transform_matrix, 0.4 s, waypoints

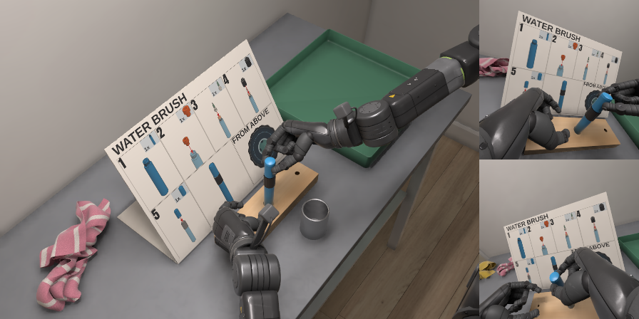R 499 -77 165, 27 78 -57, 95 -33 0, 8, tips 15 31 124, 15 62 125, 7 46 62, -10 43 56, -22 42 51. L 494 9 101, 9 -81 -58, -99 -10 -1, 22, tips 15 -21 124, 15 -73 125, 6 -44 74, -10 -40 66, -22 -39 60. Camera 132 521 1008, 39 -52 -76, -82 -58 -2
right matrix: 0.185 0.946 0.267 0.499 0.542 -0.325 0.775 -0.077 0.820 0.001 -0.573 0.165; gripper: 0.008; thumb: 0.015 0.031 0.124; index: 0.015 0.062 0.125; middle: 0.007 0.046 0.062; ring: -0.010 0.043 0.056; little: -0.022 0.042 0.051
left matrix: 0.052 -0.995 0.086 0.494 -0.574 -0.101 -0.813 0.009 0.817 -0.007 -0.576 0.101; gripper: 0.022; thumb: 0.015 -0.021 0.124; index: 0.015 -0.073 0.125; middle: 0.006 -0.044 0.074; ring: -0.010 -0.040 0.066; little: -0.022 -0.039 0.060

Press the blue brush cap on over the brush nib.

right matrix: 0.187 0.946 0.267 0.498 0.542 -0.326 0.775 -0.077 0.820 0.000 -0.573 0.158; gripper: 0.000; thumb: 0.019 0.060 0.112; index: 0.020 0.034 0.112; ring: -0.010 0.044 0.056; little: -0.021 0.042 0.051
left matrix: 0.052 -0.995 0.087 0.494 -0.575 -0.101 -0.812 0.009 0.817 -0.007 -0.577 0.101; index: 0.016 -0.073 0.125; little: -0.021 -0.039 0.060
